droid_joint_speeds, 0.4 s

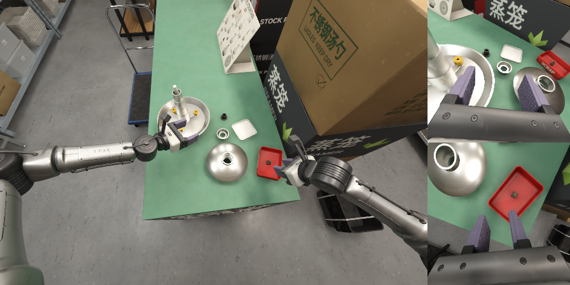R joints 29 61 -46 134 53 -72 22, 403 -230 162, 36 30 -88, 64 -77 0, 33. L joints 69 51 -103 112 -28 -18 -79, 531 120 166, 63 -71 -32, -75 -66 0, 72. Torso joints 469. Base. Camera 222 4 716, 43 3 -90, 6 -100 0

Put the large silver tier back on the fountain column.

[0.00, 0.00, 0.00, 0.00, 0.00, 0.00, 0.00, 0.64, -0.24, -0.67, -0.09, 0.53, 0.31, -1.93, -0.26, 0.24, 0.000, 0.000, 0.000, 0.000]
